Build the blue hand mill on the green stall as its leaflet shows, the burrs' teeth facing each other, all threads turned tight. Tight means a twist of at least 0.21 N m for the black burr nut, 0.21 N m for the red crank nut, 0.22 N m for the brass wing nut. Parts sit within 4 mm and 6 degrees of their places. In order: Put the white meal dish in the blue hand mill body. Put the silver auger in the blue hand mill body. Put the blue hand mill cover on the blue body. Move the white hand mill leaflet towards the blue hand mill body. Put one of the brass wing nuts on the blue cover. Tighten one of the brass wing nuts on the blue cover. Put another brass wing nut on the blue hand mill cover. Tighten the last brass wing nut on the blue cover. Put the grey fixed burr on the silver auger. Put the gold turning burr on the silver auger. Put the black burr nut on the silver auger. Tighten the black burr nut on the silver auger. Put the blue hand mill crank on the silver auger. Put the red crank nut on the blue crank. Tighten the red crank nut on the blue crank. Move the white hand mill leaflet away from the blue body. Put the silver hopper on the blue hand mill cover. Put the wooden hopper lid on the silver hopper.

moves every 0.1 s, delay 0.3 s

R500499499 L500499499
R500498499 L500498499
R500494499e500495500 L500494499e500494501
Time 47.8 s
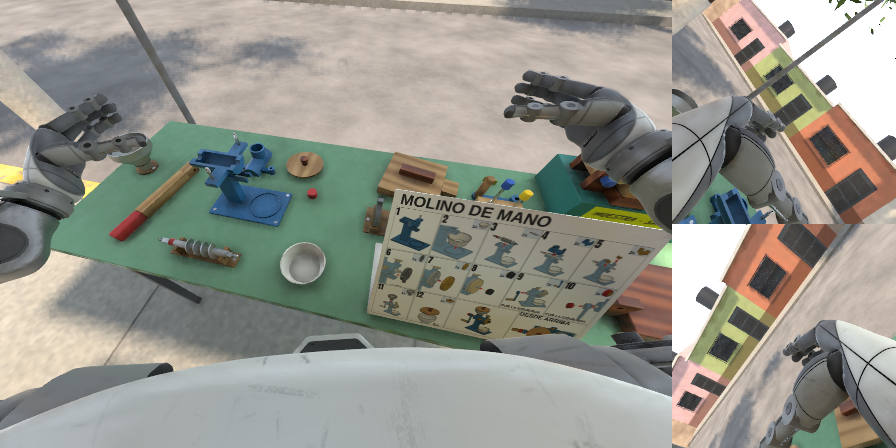C556 R570541342418503558558511581104t509490633i525612635m507613635r489613631e638601251 L407552342569493572573508432104t509510633i525388635m507387635r489387631e344542222 E496556

R501488499e499489499 L501488499e500488501
R501482498e499483499 L501482498e500481501
R500478498e501479501 L500477498e500479500
R500473499e503474504 L500473499e500477499
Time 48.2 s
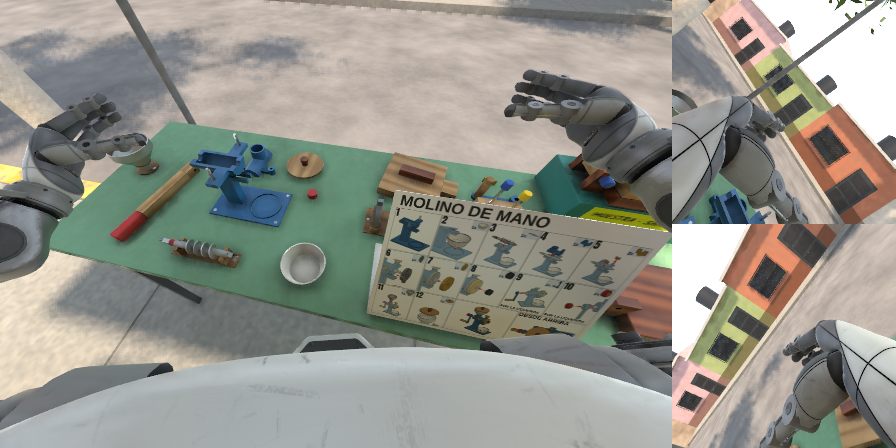C556 R570541342418503558558511581104t509490633i525612635m507613635r489613631e638602252 L407552343569493572573508432104t509510633i525388635m507387635r489387631e344543222 E496556

R500474499e502475504 L500474499e500478500
R500477499e500478501 L500477499e500478500
R500477499e500478501 L500477499e500478500
R500477499e500477501 L500476498e500477501
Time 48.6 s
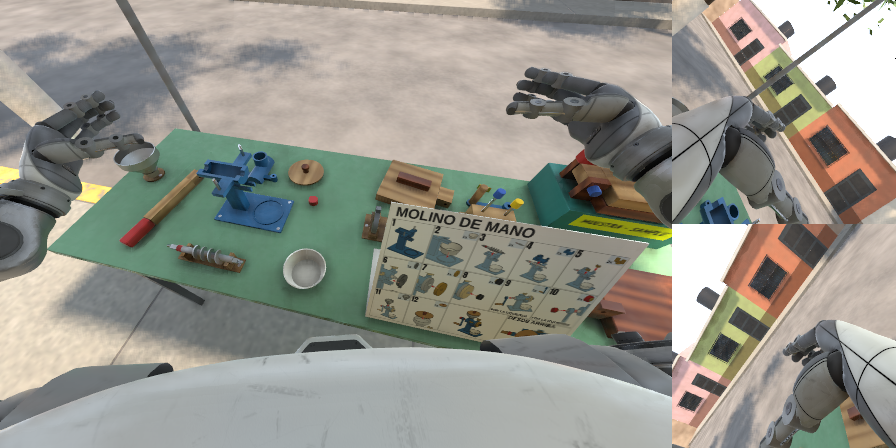C556 R570540342419503558558511581104t509490633i525612635m507613635r489613631e639599253 L407551343569493572573508432104t509510633i525388635m507387635r489387631e344541221 E496556

R500477499e500478500 L501477498e500477500
R501477498e500478499 L501477499e500477501
R501477498e500478500 L500476499e500478501
R500478499e500478501 L500477499e500478500
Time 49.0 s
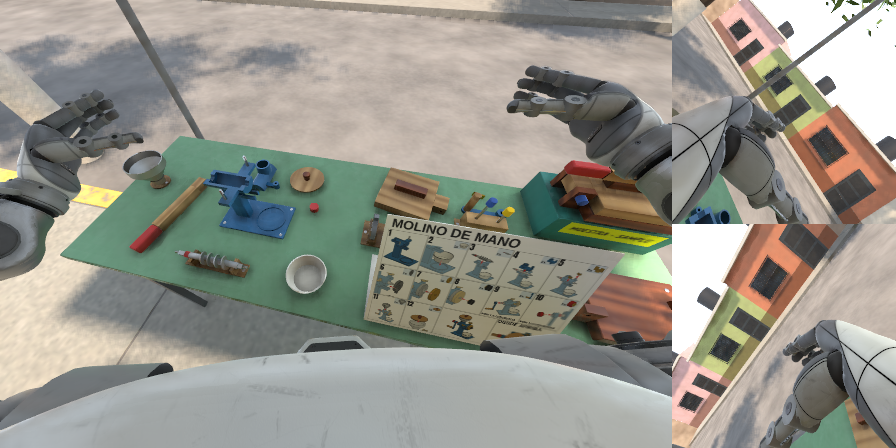C556 R569540342418503558558511581104t509490633i525612635m507613635r489613631e639599253 L407551342569493572573508432104t509510633i525388635m507387635r489387631e344541221 E496556

R500479499e499480500 L500479499e500479501
R500478499e500479500 L500478499e500478501
R500478499e500479500 L500478499e500478501
R500478499e500479500 L500478498e500478501
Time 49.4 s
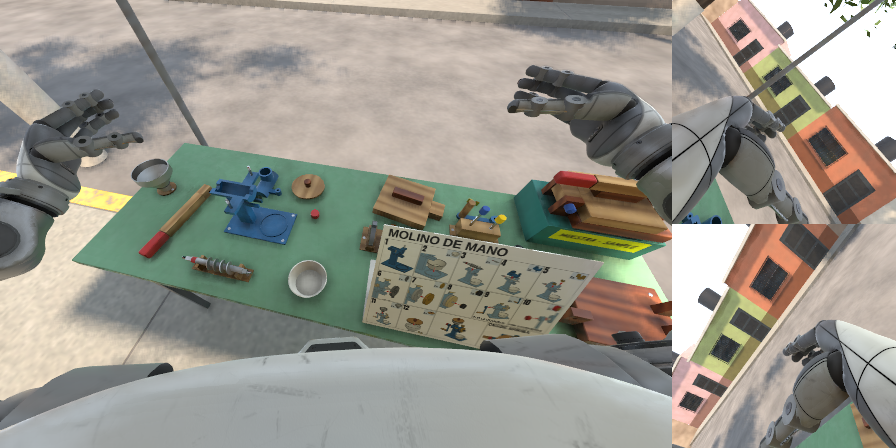C556 R570540342418503558558511581104t509490633i525612635m507613635r489613631e639600253 L407551343569493572573508432104t509510633i525388635m507387635r489387631e344542221 E496556

R501478498e500479499 L500477498e500478501
R501478498e500479499 L500478498e500478501
R500479499e499479500 L501478499e500478502
R500481499e498482498 L501481499e500478503
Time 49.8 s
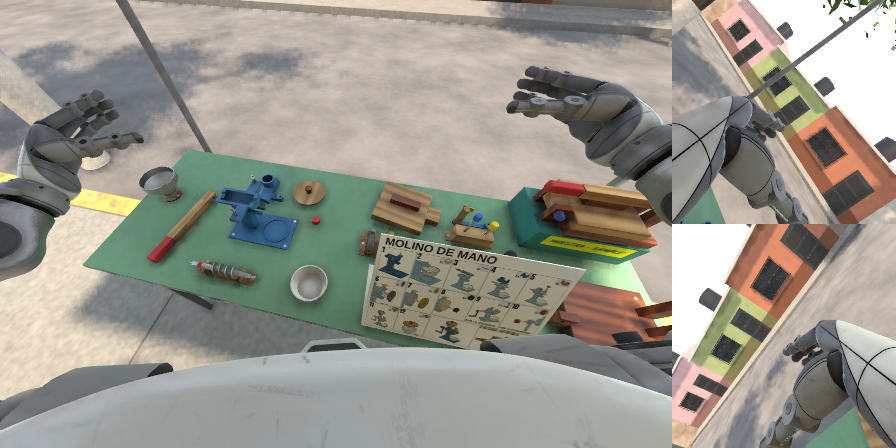C556 R570540342418503558558511581104t509490633i525612635m507613635r489613631e639599253 L407551342569493572573508432104t509510633i525388635m507387635r489387631e344541221 E496556

R500486499e497486496 L500486499e500481503
R500492499e498492497 L500492499e500489502
hold
hold
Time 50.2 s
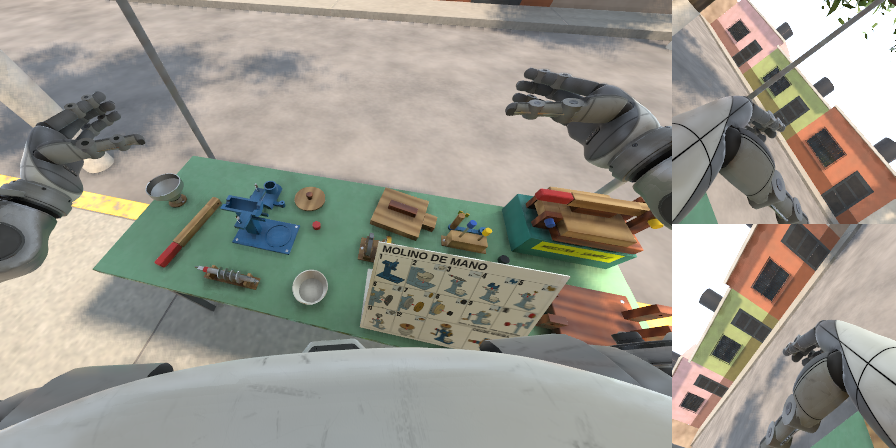C556 R570541342418503558558511581104t509490633i525612635m507613635r489613631e638601252 L407552342569493572573508432104t509510633i525388635m507387635r489387631e344541222 E496556

hold
hold
hold
B500502499
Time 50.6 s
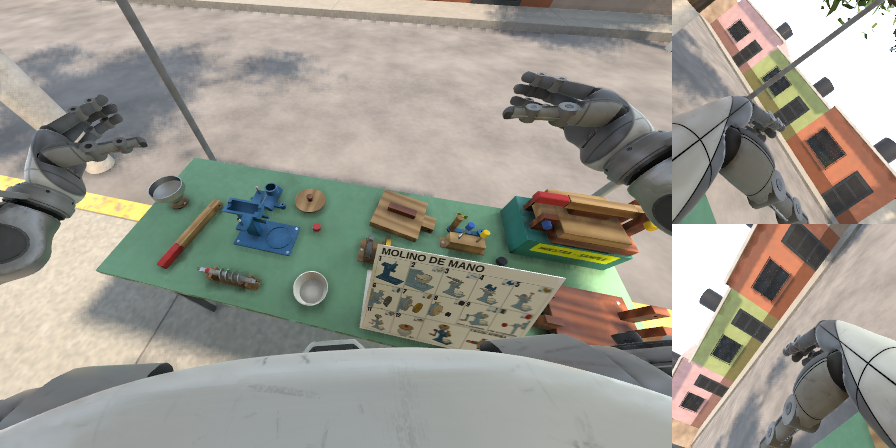C556 R569542342418503558558511581104t509490633i525612635m507613635r489613631e638601251 L407553343569493572573508432104t509510633i525388635m507387635r489387631e344542222 E496556

B499508497
B497516494
B495526490
B494535486
R496497497 B492544483
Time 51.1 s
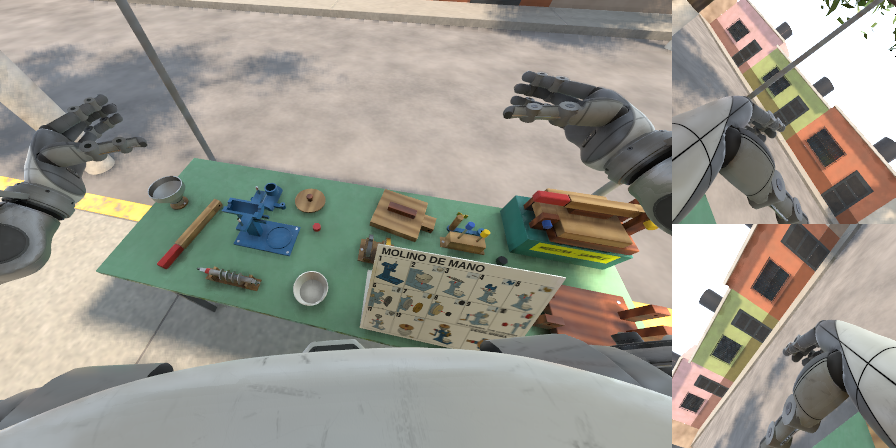C556 R569542342418503558558511581104t509490633i525612635m507613635r489613631e636601250 L407552342569493572573509432104t509510633i525388635m507387635r489387631e342542222 E496556

B491551480
B491557477
B490562475
L499499499 B489566474
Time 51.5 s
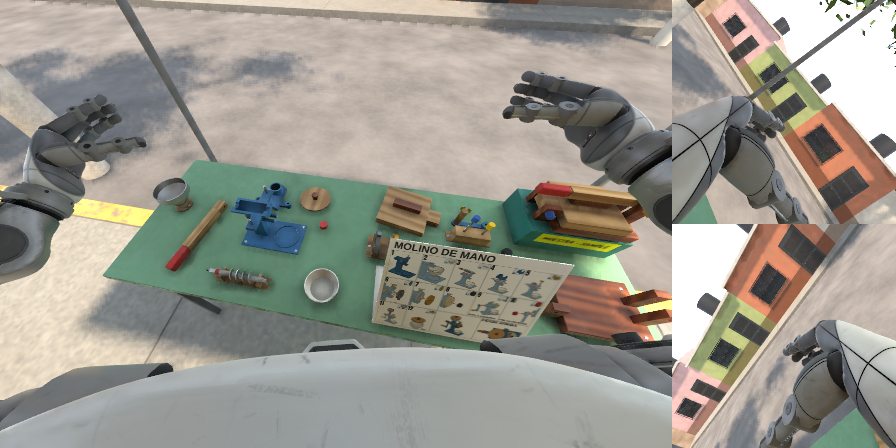C556 R569541342418503558558511581104t509490633i525612635m507613635r489613631e635601249 L406553342569493572573508432104t509510633i525388635m507387635r489387631e341542222 E496556

B489569473
B489571473
B489570473
B489568473
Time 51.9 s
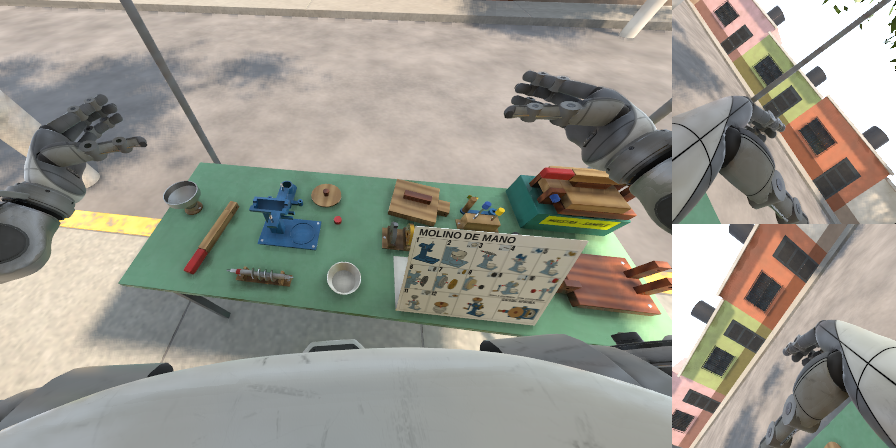C556 R570541342418503558558511581104t509490633i525612635m507613635r489613631e638601251 L407552342569493572573508432104t509510633i525388635m507387635r489387631e344542222 E496556

B490565474
B490561476
R502500499 B491556478
B492549481
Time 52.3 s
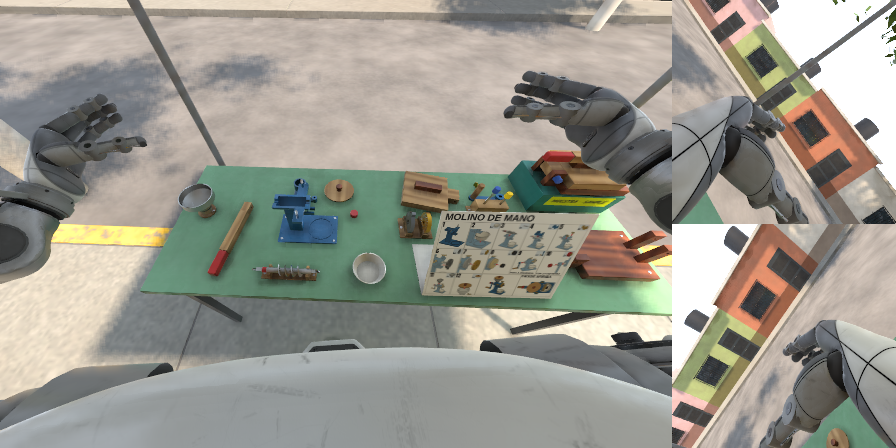C556 R570541342419503558558511581104t509490633i525612635m507613635r489613631e636601250 L407553343569493572573508432104t509510633i525388635m507387635r489387631e342542223 E496556

B493541484
B494533487
B496524491
B498514495
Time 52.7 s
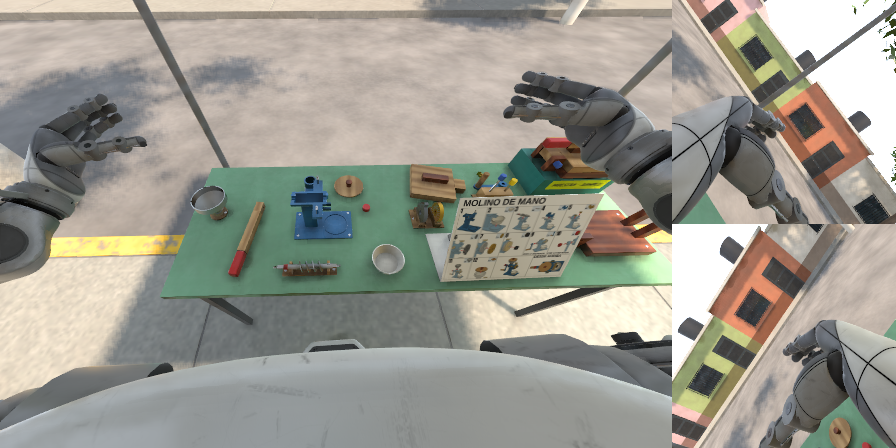C556 R570541342419503558558510581104t509490633i525612635m507613635r489613631e637601250 L407553343569493572573508432104t509510633i525388635m507387635r489387631e343542222 E496556

hold
hold
hold
hold
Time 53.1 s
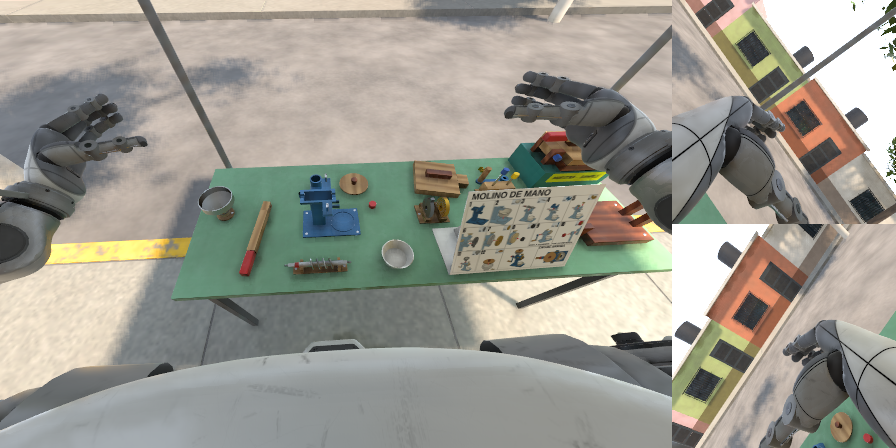C556 R570541342419503558558510581104t509490633i525612635m507613635r489613631e639601251 L407553343569493572573508432104t509510633i525388635m507387635r489387631e345541222 E496556

hold
hold
hold
hold
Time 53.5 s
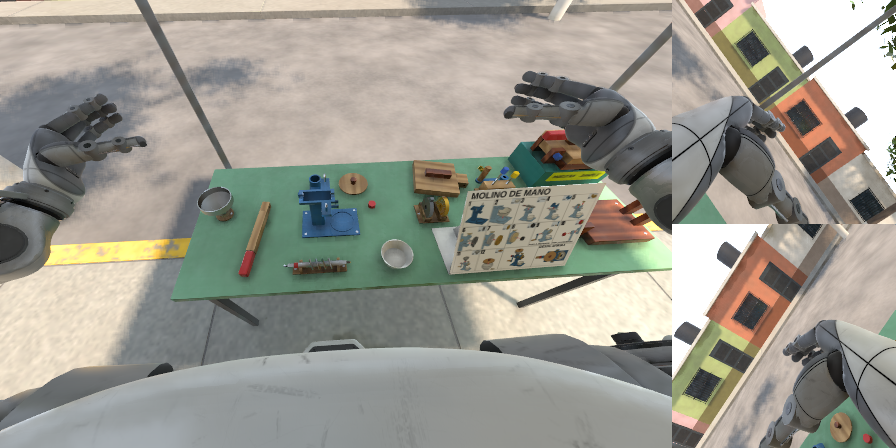C556 R570541342418503558558511581104t509490633i525612635m507613635r489613631e638601251 L407552342569493572573508432104t509510633i525388635m507387635r489387631e344542222 E496556

hold
E491492
E476478
E465468
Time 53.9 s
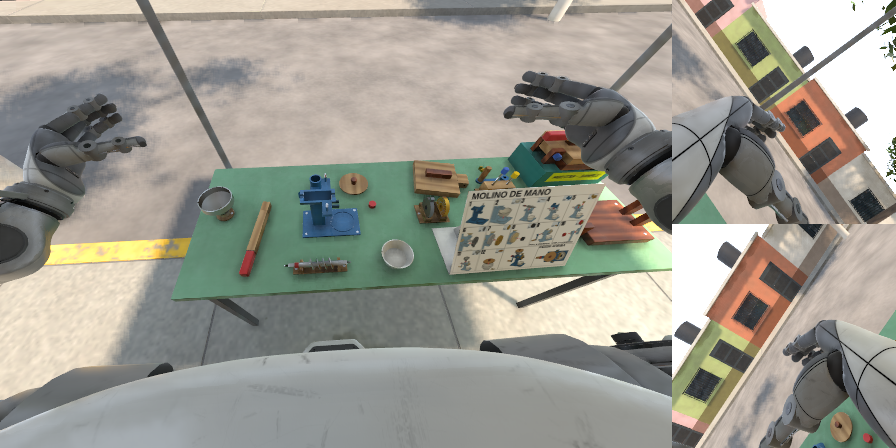C556 R570541342419503558558511581104t509490633i525612635m507613635r489613631e638601251 L407553342569493572573508432104t509510633i525388635m507387635r489387631e344542222 E496556

E469472
hold
hold
hold
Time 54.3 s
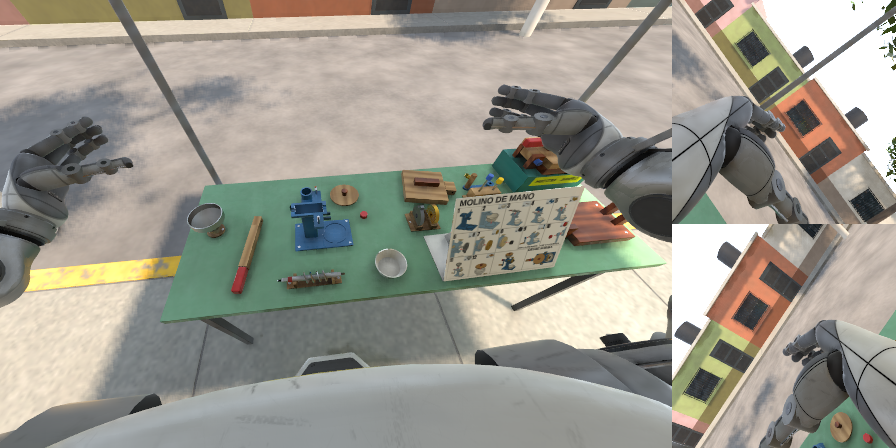C550 R557543348413503549549511587104t509490633i525612635m507613635r489613631e636602265 L396554330560493579580508440104t509510633i525388635m507387635r489387631e347543203 E490550

hold
hold
hold
hold
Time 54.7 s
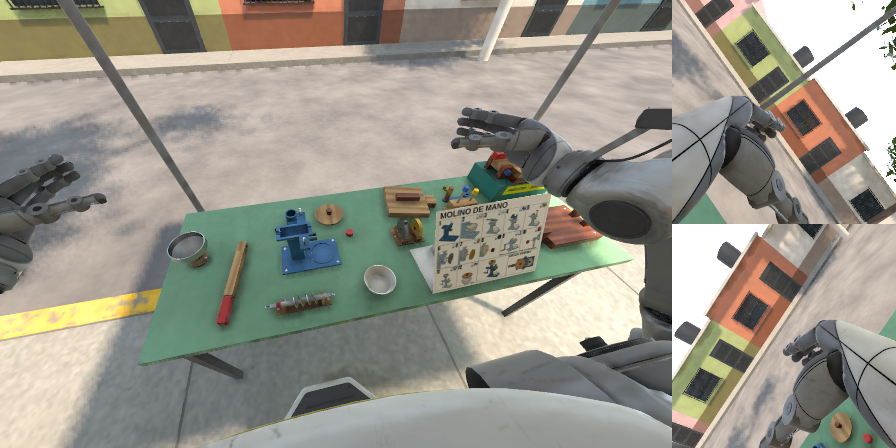C549 R554543349411503546546511588104t509490633i525612635m507613635r489613631e635603269 L393554327558493581581508443104t509510633i525388635m507387635r489387631e348544198 E488549

hold
Rr499483501
Rr499454491
Ri501500500r500434460
Rr501451443
Rr502479453
hold
Rr500500493
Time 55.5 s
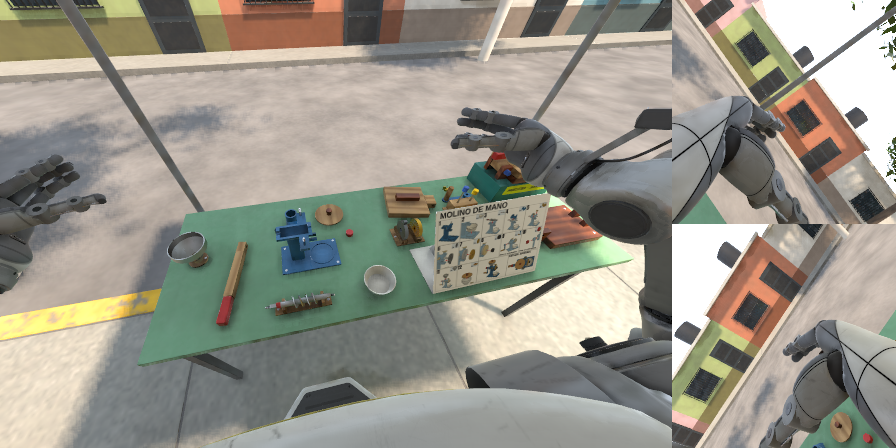C549 R554543349411503546546511588104t509490633i525612635m507613635r488552607e635603269 L393554327558493581581508443104t509510633i525388635m507387635r489387631e348544198 E488549

R500500498t500503501i500499501m500499500 L500499499500500499500
R493502493495496504500t501506501i500495501m500495500 L495502500499499491500
R484504487489490509500t501509501i500492501m500492500 L489505500497499479500
R472507479481483516500t502510500i500491500m500490500 L481509502495498465500
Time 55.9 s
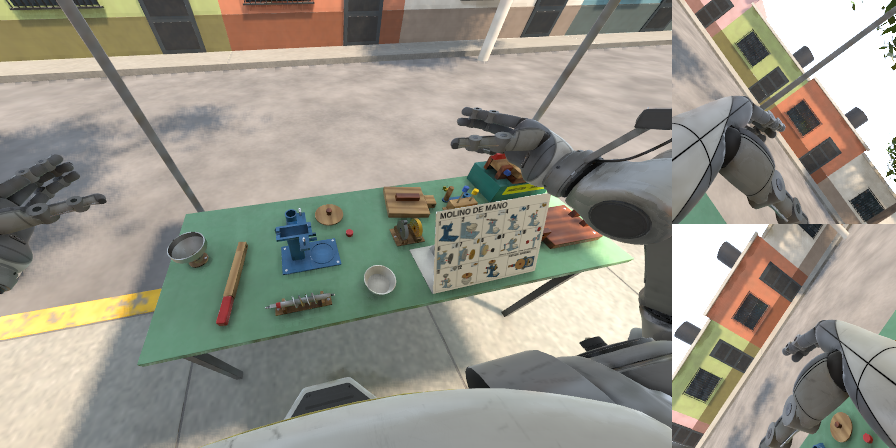C549 R554543349411503546546511588104t509490633i526612635m507613635r489543572e635603268 L393554327558493581581508443104t509510633i525388635m507387635r489387631e348544198 E488549

R464510472473478523500t502509499m500490500 L475514503494497454500
R463510469465477527500t501509500m500489500 L472519503493496448500
R467507469460478528500t501509500i500497499m500489500 L472523503493494445500
R474504472457480527500t502510500i500494499m500489500 L475527503494493445500
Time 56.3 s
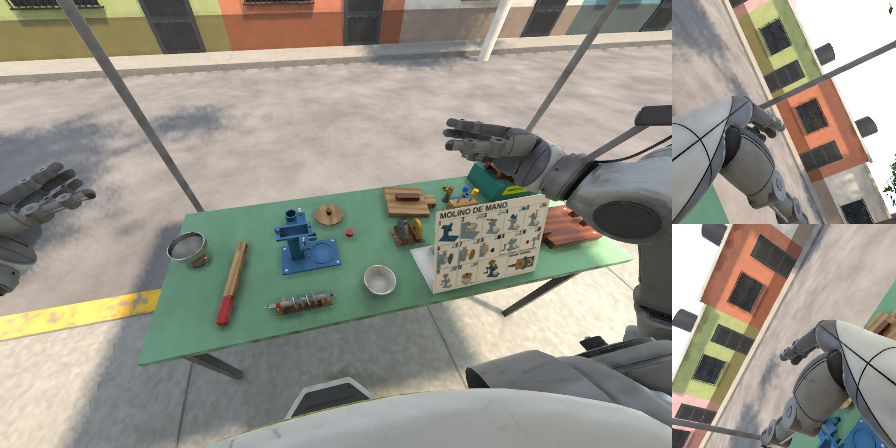C549 R545546342405495530526535590084t510501634i525600638m507603635r489543571e633604272 L387557328550476583579474445104t509510633i525388635m507387635r489387631e348552196 E488549

R481502476455482526500t502510500i500491500m500489500 L478530502495492445500
R486501483453485525500t502510500i500490500m500489500 L481534501495491446500
R490501490451488524500t502509500i500489500m500489500 L484536500494491446500
R495502497449491522500t501509500i500489500m500489500 L489539499494490446500e507526500
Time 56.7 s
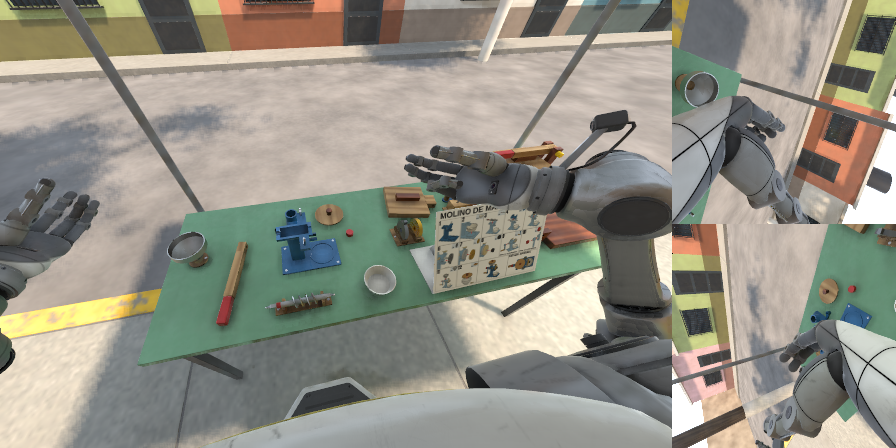C549 R531547328408464514474585547060t513514634i526594635m506587635r489543571e629608276 L372568330509456589530416455104t509510633i525388635m507387635r489387631e351566194 E488549

R498504503448493520500t501509500i500489500m500495500 L493540499494489446500e508528501
R500509509448496518500t500502500i500489500m500496500 L499541498494488446500
R502513513448498516500t500502500i500494500 L504542497493487446500
R504518516448499515500i500499500 L510541497493487446500
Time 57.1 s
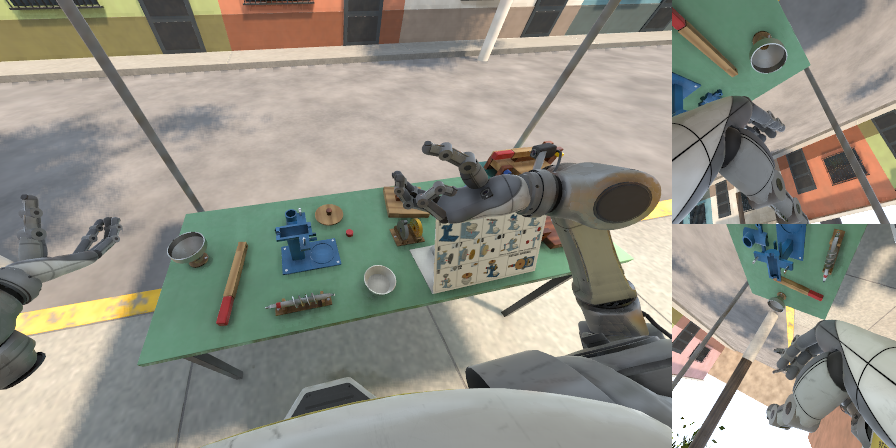C549 R529548327418452531446583485038t514524634i526582636m506575635r489543571e627610275 L366584330470470590472412461104t509510633i525388635m507387635r489387631e354578193 E488549

R505523518448501514500t501508499i500497499m500496499r500501499 L514540497492486446500
R506529520447503513500t500501500i500498500m501500500r500501500 L519538496491486447500e512528505
R508535520447504512500t500501500i500498500m500499500 L524536496490486447500
R510541518447506511500m500502500 L529532497489486447500
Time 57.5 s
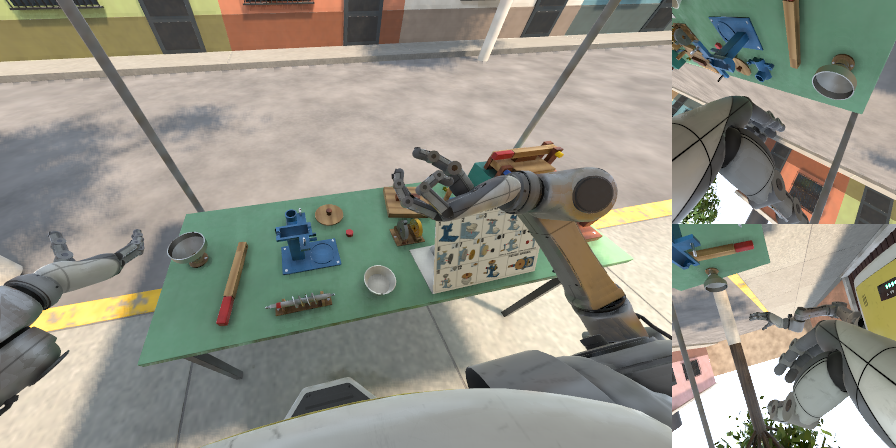C549 R530555335426471561432535435031t515527634i526574636m506573635r489543571e629610271 L367604329445514583423453457104t509510633i525388635m507387635r489387631e358590194 E488549

R511546516447507509500t500499500m500501500 L531529497488485447500
R512550513449508508500 L534525497487485448500
R514552509451509507500 L536521497486485448500e522532507
R515552504453510506500 L538516498485485448500e524532508
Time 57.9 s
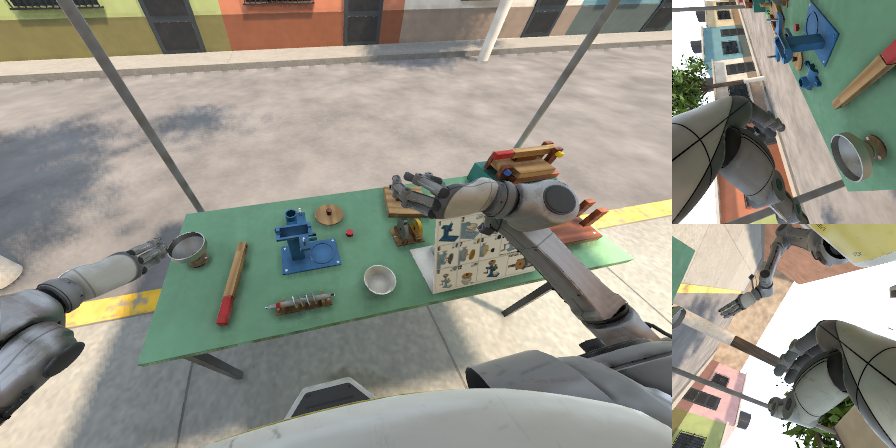C549 R534575345433520572427462443027t515529634i526572636m507573635r489544571e635604264 L380623327466570563423517439104t509510633i525388635m507387635r489387631e365602196 E488549

R516553499455510506500 L538512499484486449500e526531508
R516553495459511505500 L537510500483487451500
R516553493463511503500 L534510500483488453500
R514553492469509502500 L528508500486490462500
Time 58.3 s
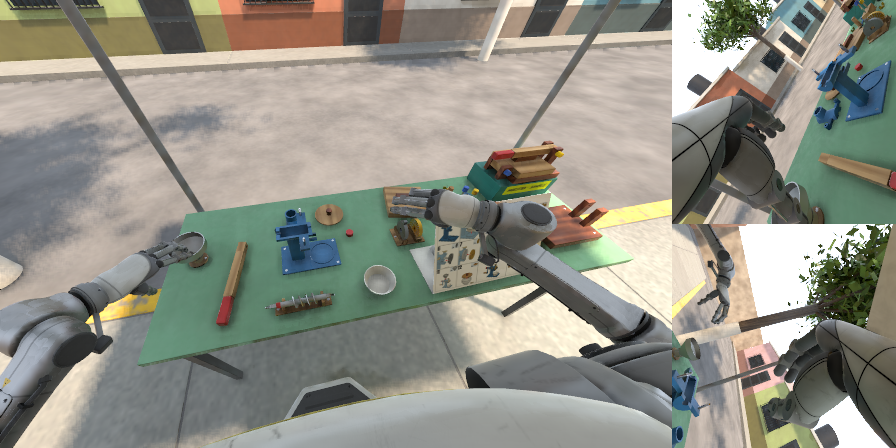C549 R540600347437559552429430492028t515528634i526572636m507573635r489544571e641596258 L398631326517589543465546418104t509510633i525388635m507387635r489387631e375616199 E488549

R512554492476507502500 L520506500489493472500
R510554492482506501500 L511503500494496485500
R508553492485505500500 L503501500498498495500
R507554492486505500500 L500499499
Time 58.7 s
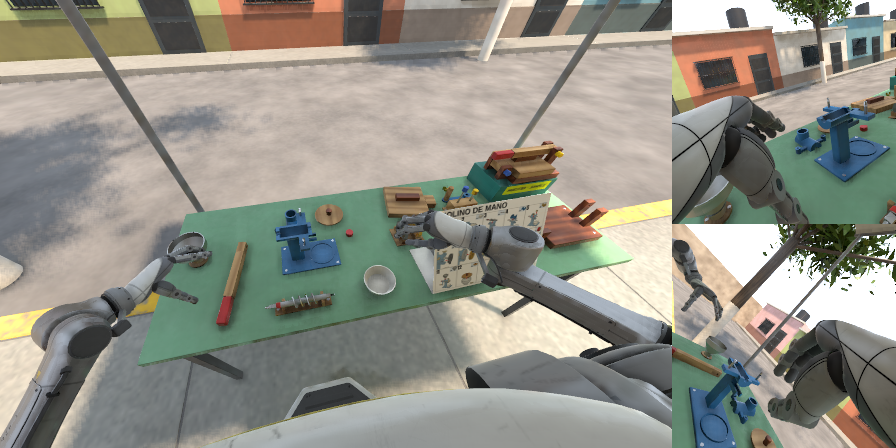C549 R546624343439575528434433534028t515528634i526572636m507573635r489544571e643592254 L412634326559574531503536407104t509510633i525388635m507387635r489387631e385625201 E488549

R507554492487505500500 L499499499500500500500
R507552492487505500500
R507550492487504500500e490517498
R506541494489504500500e491515500
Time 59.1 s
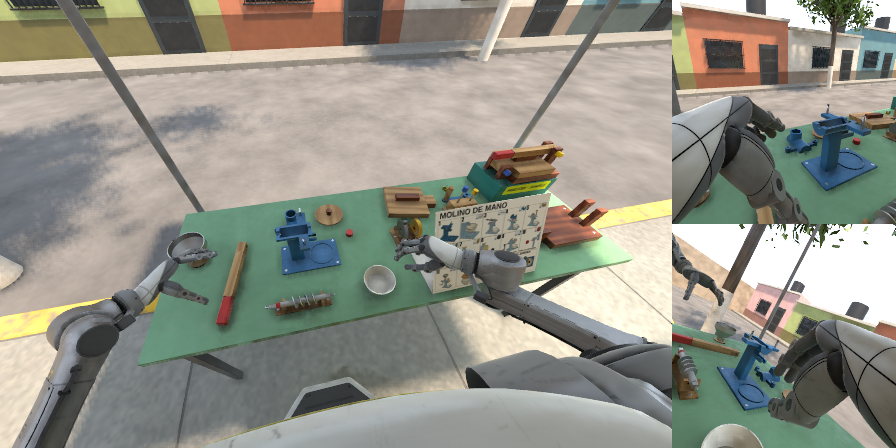C549 R549644340440578517437441551028t515528634i526572636m507573635r489544571e639598252 L413634326562572530506534406104t509510633i525388635m507387635r489387631e386626202 E488549

R504529496493503500500
R502515497496501500500
R501505498
R501500499500500499500
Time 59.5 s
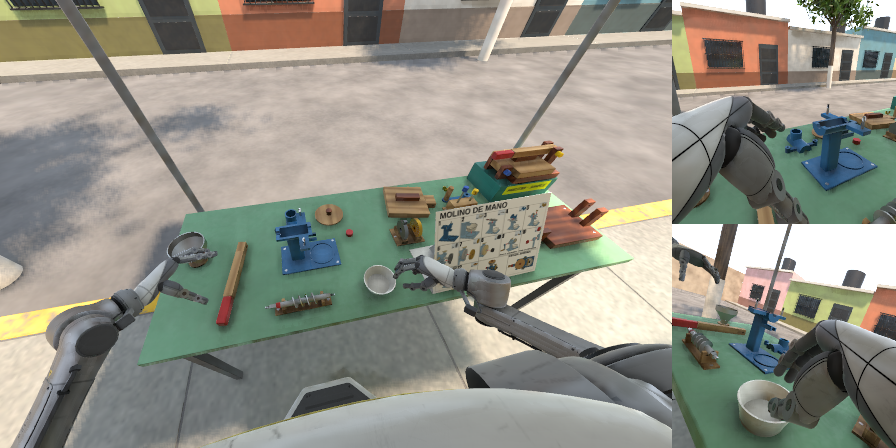C549 R552664337440579507442450564028t515528634i526572636m507573635r489544571e635605251 L413634326562572530506534406104t509510633i525388635m507387635r489387631e386625202 E488549

hold
hold
hold
L500499498
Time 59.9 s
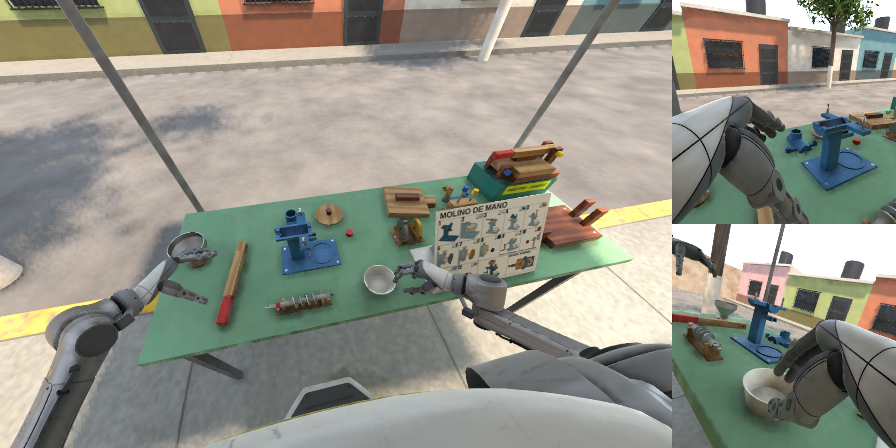C549 R552666337440580506442451565028t515528634i526572636m507573635r489544571e635605251 L413634326562572530506534406104t509510633i525388635m507387635r489387631e386625202 E488549

R499498498
L500499498
hold
hold
R494506501500501500500
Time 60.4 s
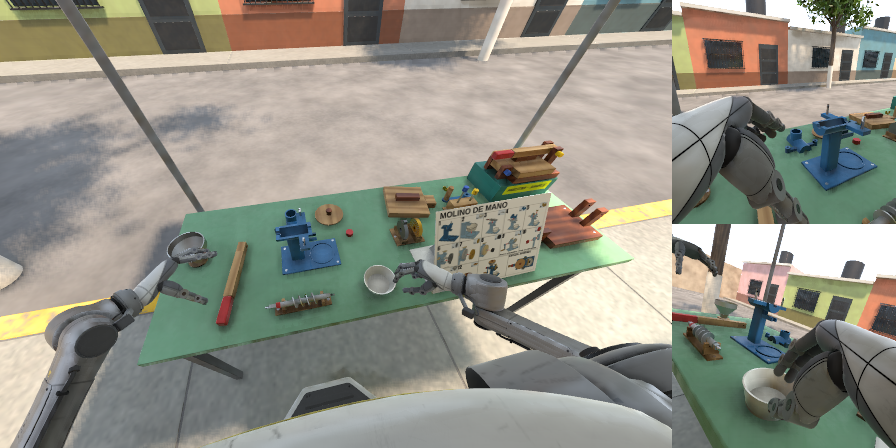C549 R552666336440580506442451565028t515528634i526572636m507573635r489544571e636604251 L413634326562572530506534406104t509510633i525388635m507387635r489387631e386625201 E488549

R488513502
R486516502
R489517502
R493517501
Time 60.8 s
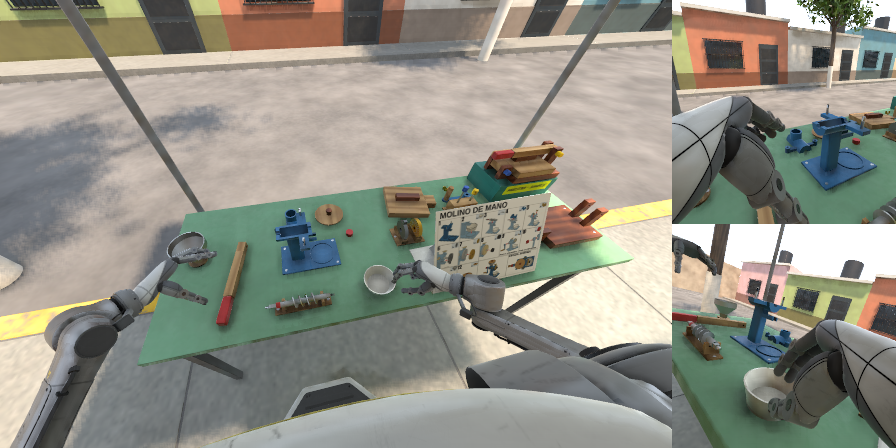C549 R549670337440580506442451565028t515528634i526572636m507573635r489544571e634607252 L413634326562572530506534406104t509510633i525388635m507387635r489387631e386625201 E488549

R497516500
R499514499
R499512499
R499507499
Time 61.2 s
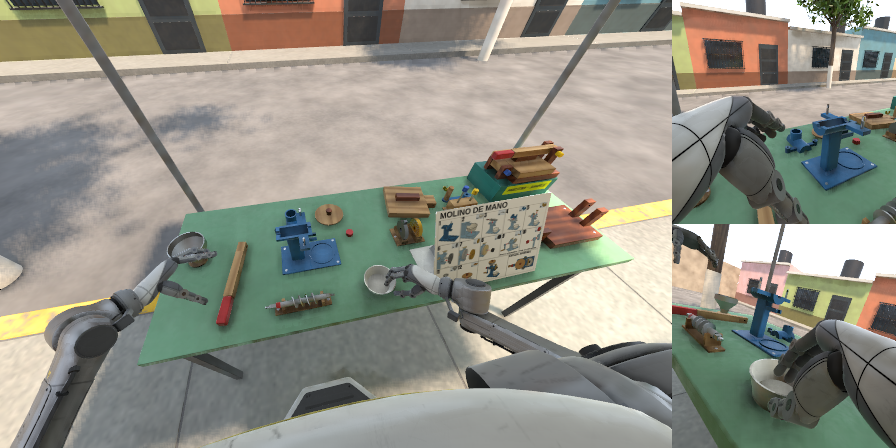C549 R546677338440580506442451565028t515528634i526572636m507573635r489544571e629613253 L413634326562572530506534406104t509510633i525388635m507387635r489387631e386625201 E488549

hold
hold
hold
Rt500503500i500496500m500497500
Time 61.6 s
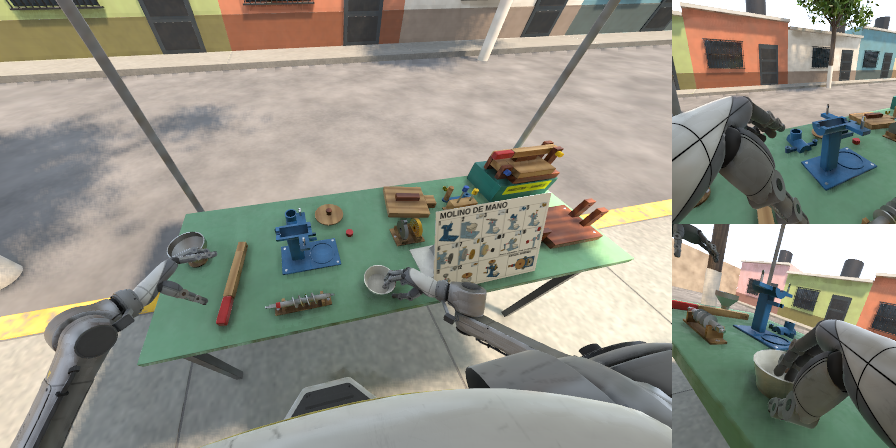C549 R546680338440580506442451565028t515528634i526572636m507573635r489544571e627615253 L413634326562572530506534406104t509510633i525388635m507387635r489387631e386625201 E488549

Rt501504500i500495500m500495500
Ri500495500
Rt501503500i500494500m500495500
Rt500503500i500494500m500495500
Ri500494500m500495500
Rt500503501i500494500m500495500
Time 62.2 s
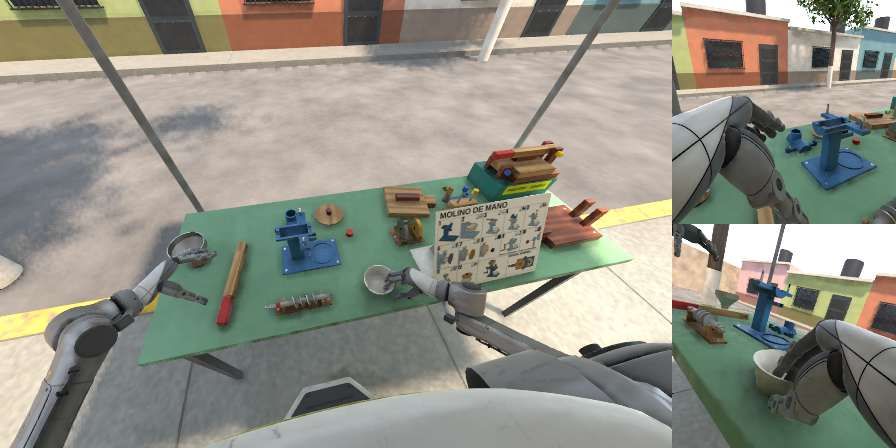C549 R546680338440580506442451565018t516532634i526566636m507567635r489544571e627615253 L413634326562572530506534406104t509510633i525388635m507387635r489387631e386625201 E488549

Rt500503501i500494500m500495500
Rt501504500i500499499m500495500
Rt501506500m500495500
Rt501506500m500495500
